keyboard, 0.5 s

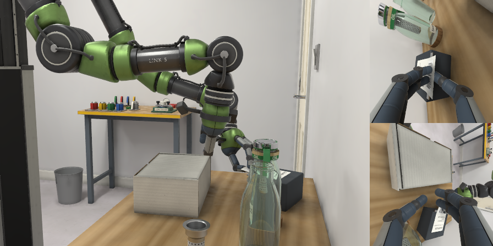R 55 188 852, -9 73 68, 10 -67 73, 15, tips 0 -17 145, 12 15 147, -12 16 146. L 186 280 987, 36 45 -81, -40 87 30, 0, tips 0 8 145, 12 -7 146, -12 -10 147. Base. Camera 362, 0 16 99, 100 0 0

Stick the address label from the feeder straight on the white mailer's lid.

R> x1 L> d1 r5 s1 thumb 0 -2 -1 index 0 1 0 middle 0 1 0
